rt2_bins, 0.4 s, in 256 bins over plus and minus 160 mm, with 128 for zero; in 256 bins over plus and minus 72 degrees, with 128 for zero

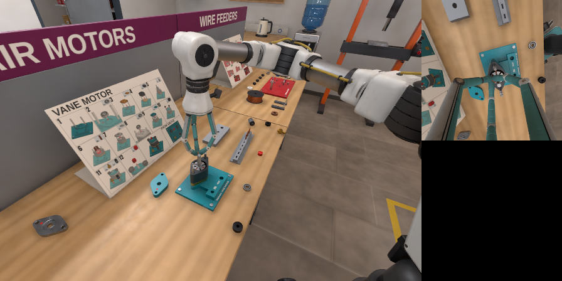R 519 -300 972, 0 4 -100, -36 93 3, 0, tips 0 -4 199, 6 4 199, -6 3 199. Base. Camera 462 168 1377, 3 -79 -61, -100 -6 4

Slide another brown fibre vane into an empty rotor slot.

0 128 127 125 128 128 128 255 128 128 128 128 128 128 128 128 128 128 128 128
